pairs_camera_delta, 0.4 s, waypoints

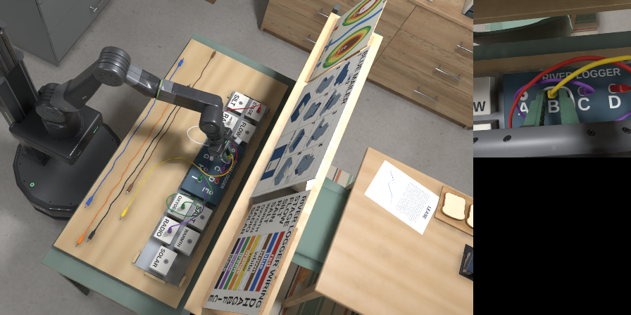R -35 -4 1749, 24 55 80, -42 80 -42, 19. Base. Camera 1667, 16 -40 -90

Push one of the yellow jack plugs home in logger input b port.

position x=-6 y=-3 z=+1 rotation rx=-3.9 ry=+7.6 rz=-4.0 | base forward=+0 left=+0 turn_left=+0.0
